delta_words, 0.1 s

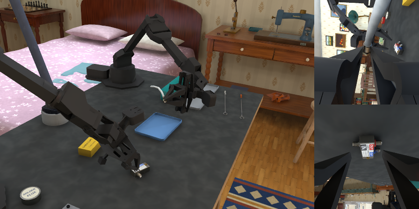R -50 523 701, 44 83 34, -63 1 78, 46. L 50 419 905, -64 0 -76, -4 100 4, 10. Camera 1373, 2 43 90, 100 -4 0

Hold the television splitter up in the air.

R down 2 tipaway 0 close 1 L right 0 close 10
